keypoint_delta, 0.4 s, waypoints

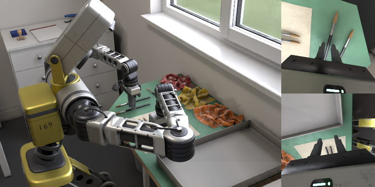R 55 804 1023, 0 100 0, -90 0 -43, 40. L -83 852 1346, 0 100 0, -43 0 90, 21. Base. Camera 875, -3 50 86, 100 5 0

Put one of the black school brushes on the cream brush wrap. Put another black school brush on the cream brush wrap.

R500500500 L499511501500500500501500501
